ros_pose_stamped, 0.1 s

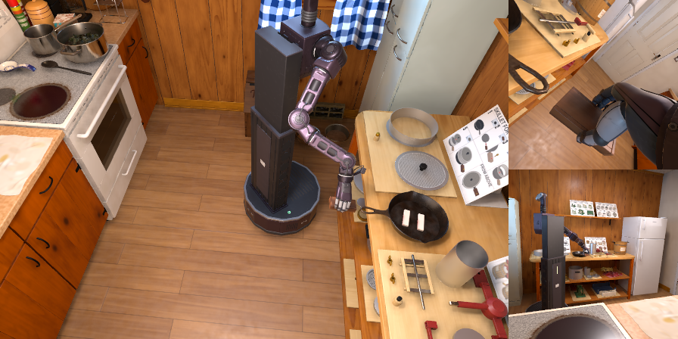R -137 -575 94, -4 4 -100, -58 -82 -1, 46, tips 12 8 105, 18 66 105, 3 66 105, -11 66 102, -23 65 92. Base. Camera -918 -1077 1352, 35 54 -77, 84 -54 0
pose: {position: {x: -0.1365, y: -0.5750, z: 0.0939}, orientation: {x: -0.953, y: 0.303, z: 0.023, w: 0.012}}
gripper: {position: 0.0459}
thumb: {thumb_x: 0.0124, thumb_y: 0.0077, thumb_z: 0.1047}
index: {index_x: 0.0176, index_y: 0.0662, index_z: 0.1052}
middle: {middle_x: 0.0032, middle_y: 0.0662, middle_z: 0.1050}
ring: {ring_x: -0.0108, ring_y: 0.0656, ring_z: 0.1021}
little: {little_x: -0.0232, little_y: 0.0647, little_z: 0.0916}
base: {forward: 0.0000, left: 0.0000, turn_left: 0.000}

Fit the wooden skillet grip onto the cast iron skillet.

pose: {position: {x: -0.1336, y: -0.5772, z: 0.0862}, orientation: {x: -0.951, y: 0.308, z: 0.023, w: 0.013}}
gripper: {position: 0.0311}
thumb: {thumb_x: 0.0115, thumb_y: 0.0467, thumb_z: 0.0937}
index: {index_x: 0.0173, index_y: 0.0450, index_z: 0.1001}
middle: {middle_x: 0.0040, middle_y: 0.0559, middle_z: 0.1022}
ring: {ring_x: -0.0105, ring_y: 0.0599, ring_z: 0.1017}
little: {little_x: -0.0226, little_y: 0.0617, little_z: 0.0916}
base: {forward: -0.0001, left: 0.0000, turn_left: 0.000}
